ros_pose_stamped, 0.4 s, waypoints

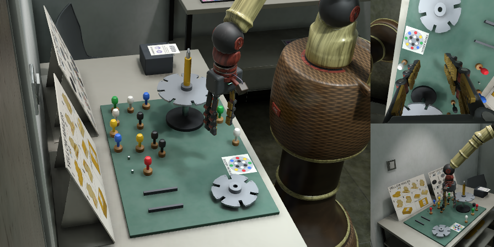R 517 233 184, -1 -2 -100, 96 29 -2, 54. Base. Camera 1054 1434 1146, -27 -76 -60, -95 31 4
pose: {position: {x: 0.5167, y: 0.2333, z: 0.1842}, orientation: {x: -0.596, y: -0.803, z: 0.010, w: 0.001}}
gripper: {position: 0.0544}
base: {forward: 0.0000, left: 0.0000, turn_left: 0.000}

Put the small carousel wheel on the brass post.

pose: {position: {x: 0.5065, y: 0.3600, z: 0.0869}, orientation: {x: -0.423, y: -0.906, z: 0.002, w: 0.000}}
base: {forward: 0.0001, left: 0.0001, turn_left: 0.000}
